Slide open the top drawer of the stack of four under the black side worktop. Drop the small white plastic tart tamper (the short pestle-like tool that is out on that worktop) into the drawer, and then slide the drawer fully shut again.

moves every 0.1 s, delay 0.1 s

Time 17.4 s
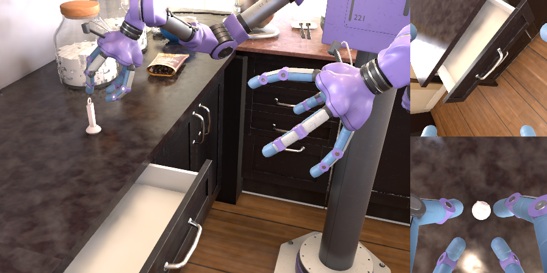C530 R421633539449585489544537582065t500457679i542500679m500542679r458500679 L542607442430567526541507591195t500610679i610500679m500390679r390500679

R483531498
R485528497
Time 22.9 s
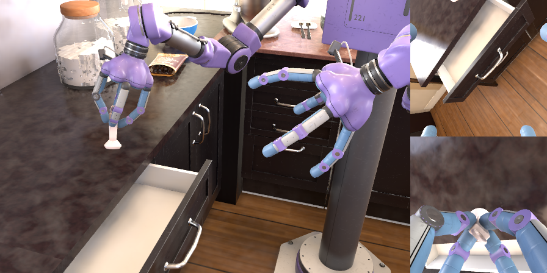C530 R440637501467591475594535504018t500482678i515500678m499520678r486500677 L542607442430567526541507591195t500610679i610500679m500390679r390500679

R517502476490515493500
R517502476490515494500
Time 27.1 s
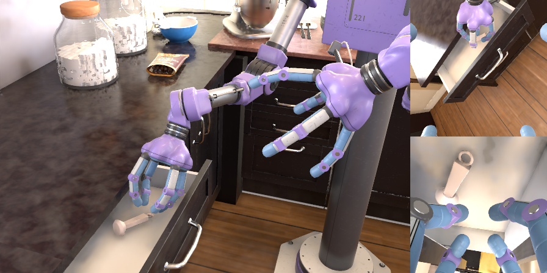C530 R466674469467580449552470420044t500468679i532500679m500532679r468500679 L542607442430567526541507591195t500610679i610500679m500390679r390500679

R515453511507500495500
R529463508509499493500
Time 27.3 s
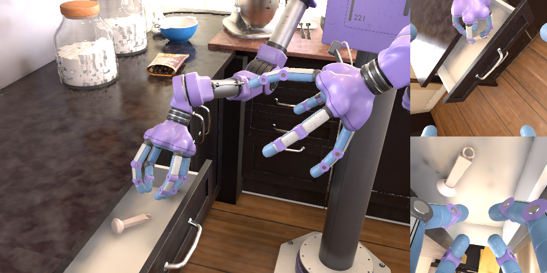C530 R469665472469583453551472418044t500468679i532500679m500532679r468500679 L542607442430567526541507591195t500610679i610500679m500390679r390500679

R544479504510499491500
R552494502511499491500
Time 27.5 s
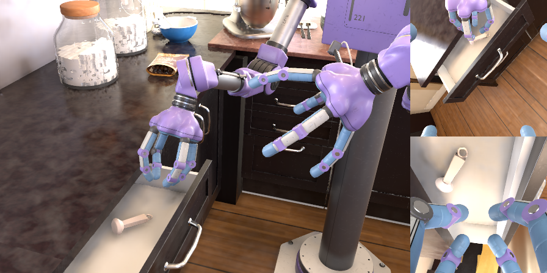C530 R478660473475587458550475417044t500468679i532500679m500532679r468500679 L542607442430567526541507591195t500610679i610500679m500390679r390500679

R554502500511499492500
R555506500511499492500
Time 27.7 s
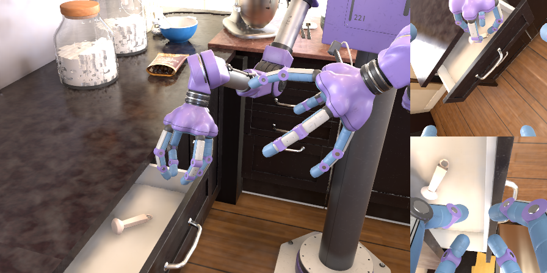C530 R489660474480591465549478415044t500468679i532500679m500532679r468500679 L542607442430567526541507591195t500610679i610500679m500390679r390500679

R554507500510500492500
R545506499509500493500
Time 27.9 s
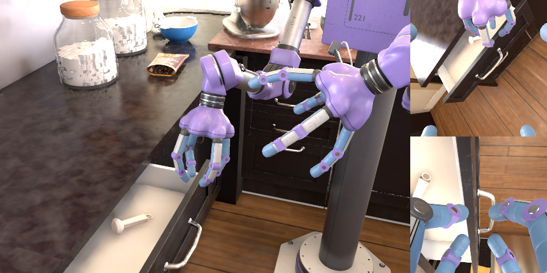C530 R501662474485594471548481414044t500468679i532500679m500532679r468500679 L542607442430567526541507591195t500610679i610500679m500390679r390500679

R535505499507499495500
R519503499504499497500
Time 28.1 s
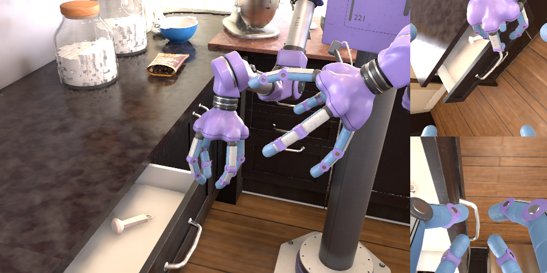C530 R509663474488596476547484413044t500468679i532500679m500532679r468500679 L542607442430567526541507591195t500610679i610500679m500390679r390500679

R507501500
R501500500
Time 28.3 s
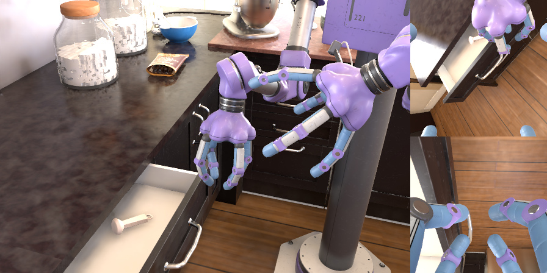C530 R510663475489597477547485413044t500468679i532500679m500532679r468500679 L542607442430567526541507591195t500610679i610500679m500390679r390500679

hold
hold
hold
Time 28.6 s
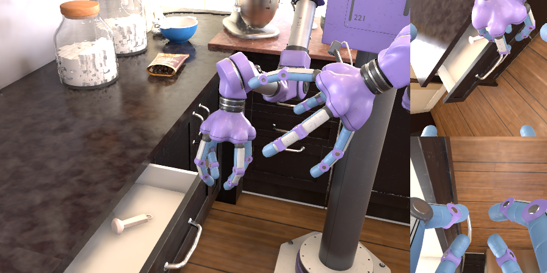C530 R510663475489597477547485413044t500468679i532500679m500532679r468500679 L542607442430567526541507591195t500610679i610500679m500390679r390500679

R500514500t500511500i488500500m500487500r512500500
R500530500
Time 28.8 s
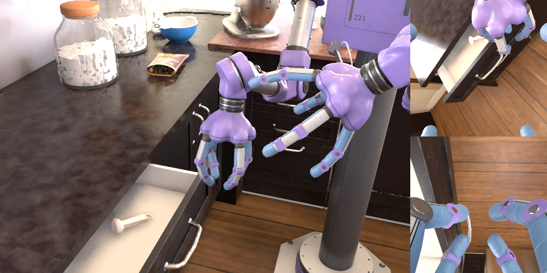C530 R510665474489597477547485413041t500470679i530500679m500530680r470500679 L542607442430567526541507591195t500610679i610500679m500390679r390500679

R500542500t500512500i487500499m500486499r513500499
R500545500t500504499i493500497m500493497r507500497
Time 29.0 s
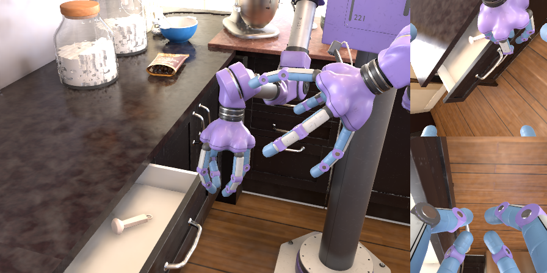C530 R510674474490597477547485413022t500479679i521500679m500521679r479500679 L542607442430567526541507591195t500610679i610500679m500390679r390500679

R499547501t500513493i480500489m500480489r520500489
R496543502t500504498i494500497m500493497r506500497
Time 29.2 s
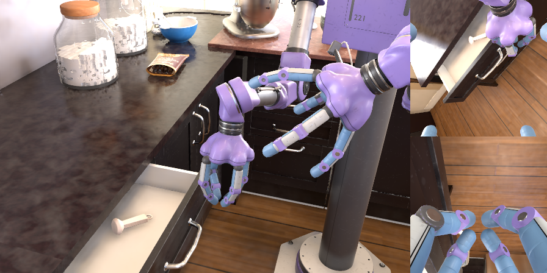C530 R510684474490597477547485413012t500483677i515500676m500515676r485500676 L542607442430567526541507591195t500610679i610500679m500390679r390500679

R488530504t500513493i482500490m500481489r518500490
R479516507t500513492i481501487m500480486r519501487
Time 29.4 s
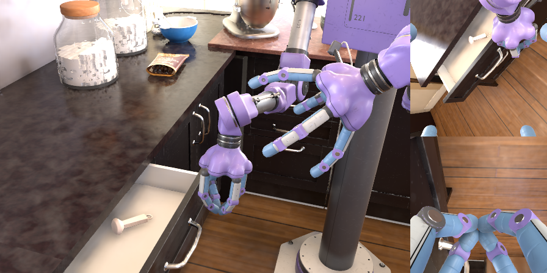C530 R508691475490597478547485413005t500487675i511499674m500511675r489499674 L542607442430567526541507591195t500610679i610500679m500390679r390500679

R474506508500500504500t500497504i506501505m500506504r495501505
R471503510501500507500t500495503i505501503m500503502r495501503
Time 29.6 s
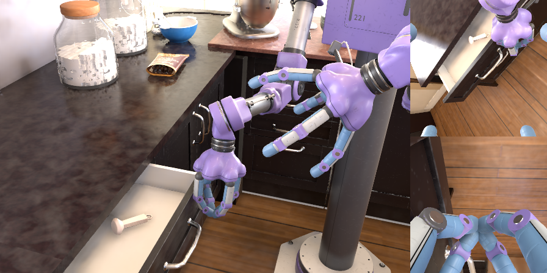C530 R503692477487597478547486413003t500488676i510500674m500510675r489499674 L542607442430567526541507591195t500610679i610500679m500390679r390500679

R471501510501499511500t500496502i504500502r496500502 L500500500
R471500510502498515500t500497501i504499502m500504502r496500502
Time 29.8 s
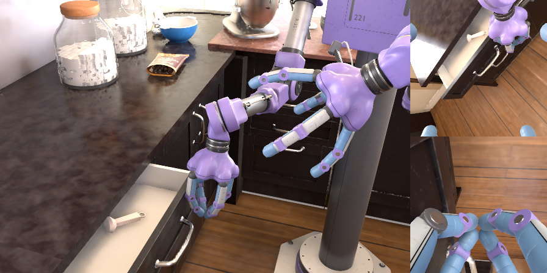C530 R497693479480596479548490413008t500485677i514500677m500513677r486500677 L542607442430567526541507591195t500610679i610500679m500390679r390500679

R473499510502497517500t500497502i503500502m500504502
R474499509502498517500r498500502
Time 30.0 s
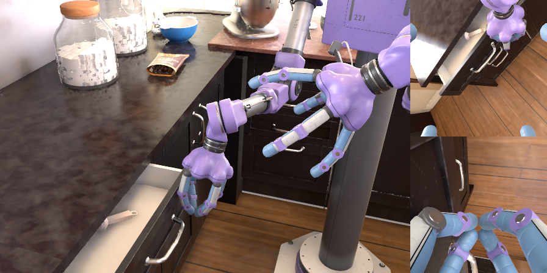C530 R491693481469593480551498414012t500484678i516499678m500516678r484500678 L542607442430567526541507591195t500610679i610500679m500390679r390500679

R474500509503498518500t500498502
R475500509503498518500t500498501
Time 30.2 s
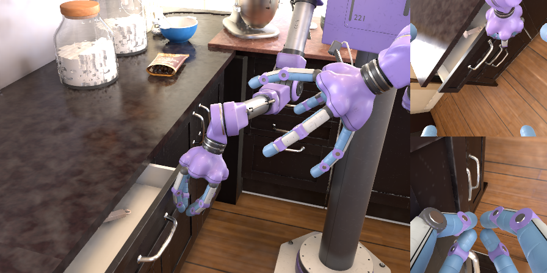C530 R485692482458589481551506414014t500484679i517500678m500517678r483500679 L542607442430567526541507591195t500610679i610500679m500390679r390500679

R477501508502498517500
R478502508502498516500
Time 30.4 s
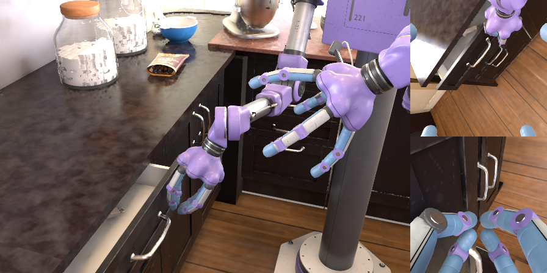C530 R480693484447583482551514415014t500483679i517500678m500517679r483500679 L542607442430567526541507591195t500610679i610500679m500390679r390500679

R479503507502498516500
R480503507502499516500
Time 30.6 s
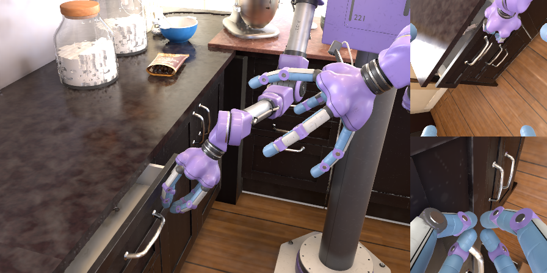C530 R475693486438577483550521416014t500483679i517500678m500517679r483500679 L542607442430567526541507591195t500610679i610500679m500390679r390500679

R481503507502499516500
R481503507502498515500t500497501
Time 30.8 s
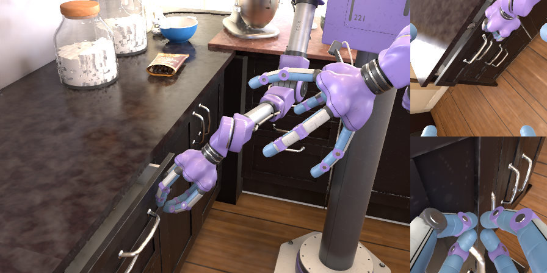C530 R470693487430569484548528417012t500486678i517500678m500517679r483500679 L542607442430567526541507591195t500610679i610500679m500390679r390500679

R481503507502498515500
R480503507501498514500t500495503
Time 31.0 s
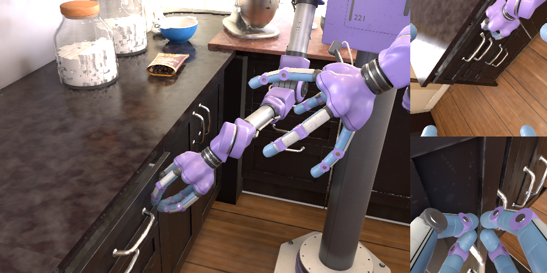C530 R466694489423562484546535418011t500486677i517500678m500517679r483500679 L542607442430567526541507591195t500610679i610500679m500390679r390500679

R480502507501499510500t500494503
R479501507501500506500t500493503
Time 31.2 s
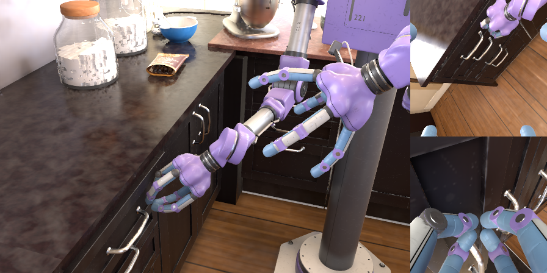C530 R462694490419556483544539419011t500486678i517500678m500517679r483500679 L542607442430567526541507591195t500610679i610500679m500390679r390500679

R479500507t500493503
R481500506
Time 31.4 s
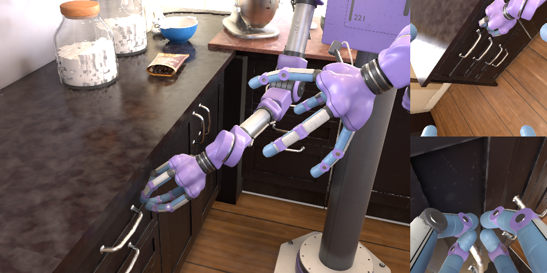C530 R458694491417554483542541419013t500484678i517500678m500517679r483500679 L542607442430567526541507591195t500610679i610500679m500390679r390500679

R488500504t500494503
R496501501t500498501
